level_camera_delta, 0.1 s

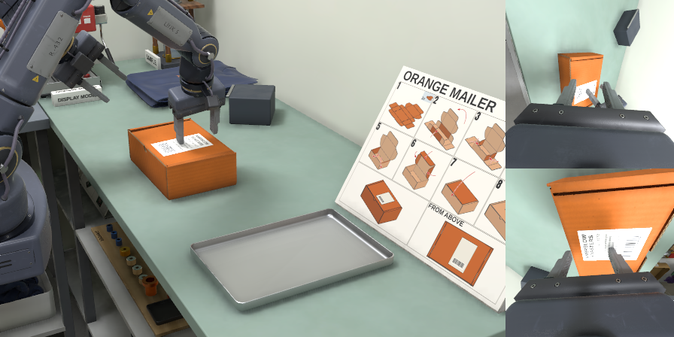R -123 532 1368, -5 94 32, -87 11 -47, 70. L -304 434 1391, 62 71 33, 63 -70 33, 50. Base. Camera 625, 0 41 91, 100 0 0

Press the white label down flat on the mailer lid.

R498492499500500500500 L495497508500499500500 B500500500
